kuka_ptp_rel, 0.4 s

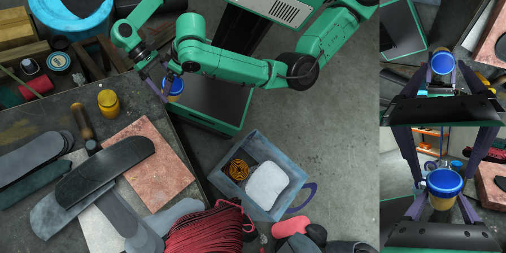R joints -22 19 19 97 -89 82 -96, 358 -158 47, 32 86 -41, 94 -35 0, 66. L joints 62 -12 -66 70 -128 103 150, 356 -162 110, 3 -4 -100, 98 -18 4, 80. Torso joints 562. Camera 746 -107 832, -36 5 -93, -33 93 17

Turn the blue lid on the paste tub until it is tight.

R: GRIP(55.9)
L: PTP_REL {A1 -0.78, A2 -1.81, A3 0.29, A4 -3.85, A5 -1.22, A6 0.14, A7 6.42}
L: GRIP(40.0)
